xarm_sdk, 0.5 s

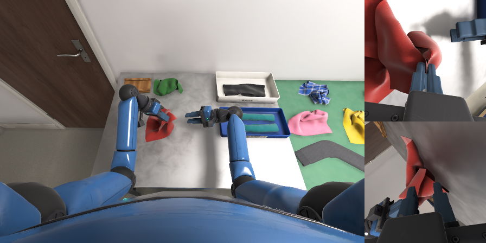R 526 -35 72, 18 89 -43, -47 -31 -83, 26. L 504 81 106, 0 -56 -83, -42 -75 51, 3. Base. Head 0 60. Camera 97 0 786, 50 0 -87, 0 -100 0
right.set_servo_cartesian([525.5, -35.1, 72.3, -117.4, 21.1, -21.8])
right.set_gripper_position(233)
left.set_servo_cartesian([504.1, 80.7, 105.8, 148.5, -13.6, -20.9])
left.set_gripper_position(31)
base.move(0.0, 0.0, 0.0)
head.move(-0.1, 60.2)

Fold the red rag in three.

right.set_servo_cartesian([514.6, -36.4, 78.6, -116.7, 35.2, -36.7])
left.set_servo_cartesian([504.4, 80.7, 111.3, 148.5, -13.6, -20.9])
left.set_gripper_position(55)
